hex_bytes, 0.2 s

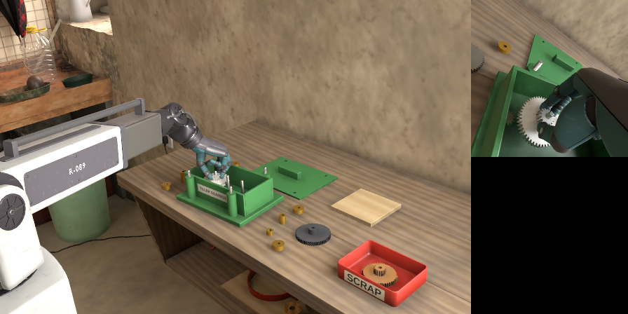R -107 674 1344, 1 100 1, 91 -1 41, 14, tips 15 34 121, 24 62 122, 7 63 122, -8 28 64, -17 31 57. Base. Camera 743, -3 42 91, 100 7 0

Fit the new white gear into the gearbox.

800807848800800800FFF800800800800800800800800800800800800800800800800800800
